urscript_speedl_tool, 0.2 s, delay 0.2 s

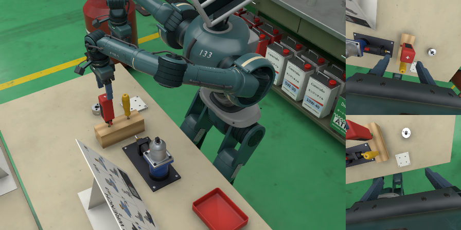R -206 858 1303, 0 100 0, -53 0 85, 110. L -252 899 1101, 1 100 0, -52 1 85, 70. Base. Camera 1163, 0 68 73, 100 1 0

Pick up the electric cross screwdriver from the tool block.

speedl(in_tool([0.000, 0.000, 0.000, 0.00, 0.00, 0.00]), a=5) # right
rq_move(0) # right
speedl(in_tool([0.000, 0.000, 0.000, 0.00, 0.00, 0.00]), a=5) # left
rq_move(93) # left
set_base([0.000, 0.000, 0.00])
